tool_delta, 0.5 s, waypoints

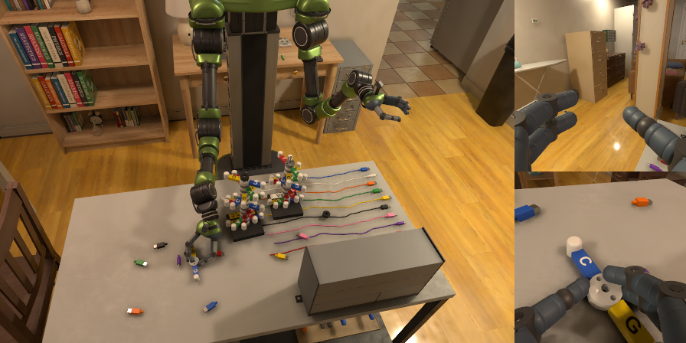R -190 1059 600, -37 50 -78, -93 -22 30, 19, tips 0 -18 143, 12 11 143, -12 25 147. L 547 738 1028, 72 2 -69, -69 14 -71, 44, tips 0 31 146, 12 -30 147, -12 -30 147. Base. Camera 1837, 2 72 70, 100 -2 0

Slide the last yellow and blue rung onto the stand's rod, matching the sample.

R561533461503500498491t500498501i500509503m500492498 L500500500t500500500i500500500m500500500
